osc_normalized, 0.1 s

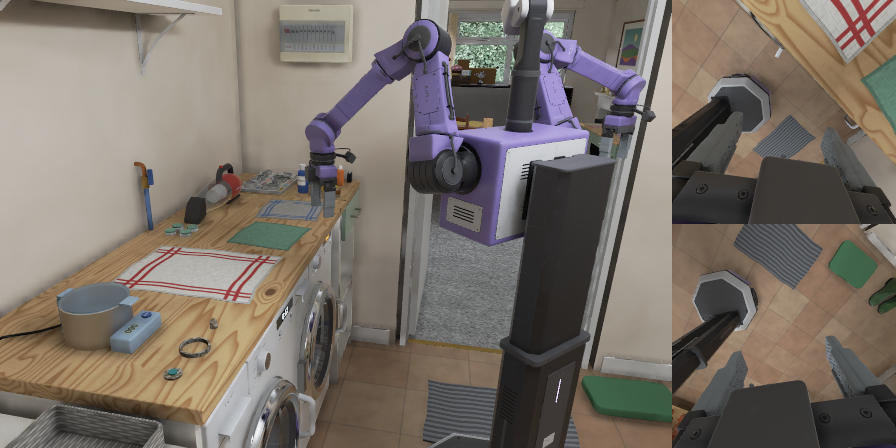R 74 -516 1210, 0 0 -100, 0 -100 0, 94. L 384 352 1098, 0 1 -100, 98 -21 0, 94. Base. Camera -722 1041 1509, 79 -52 -33, -55 -84 1

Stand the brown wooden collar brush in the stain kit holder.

[0.004, -0.002, 0.002, 0.000, 0.000, 0.000, -1.00, -0.003, 0.003, 0.000, 0.000, 0.000, 0.000, -1.00, 0.001, 0.000, -0.004]
